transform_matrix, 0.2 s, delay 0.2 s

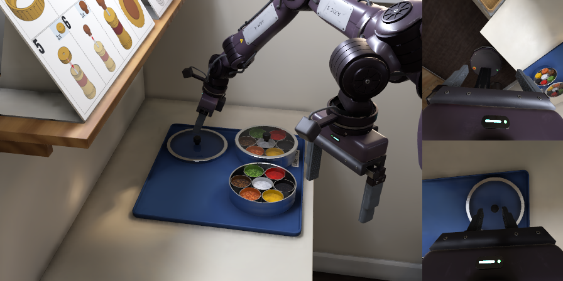R 196 -807 86, 26 -22 -94, -65 -76 0, 42. L 369 -73 397, 0 0 -100, 0 -100 0, 110. Base. Camera 880 387 908, -44 -72 -54, -86 52 1
right matrix: 0.714 -0.651 0.256 0.196 -0.613 -0.759 -0.219 -0.807 0.337 -0.001 -0.941 0.086; gripper: 0.042
left matrix: 1.000 0.000 -0.002 0.369 0.000 -1.000 0.001 -0.073 -0.002 -0.001 -1.000 0.397; gripper: 0.110
base: 0.000 0.000 0.000

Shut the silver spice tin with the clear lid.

right matrix: 0.714 -0.652 0.256 0.195 -0.612 -0.758 -0.224 -0.815 0.341 0.003 -0.940 0.081
left matrix: 1.000 0.000 -0.001 0.369 0.000 -1.000 0.000 -0.072 -0.001 0.000 -1.000 0.397
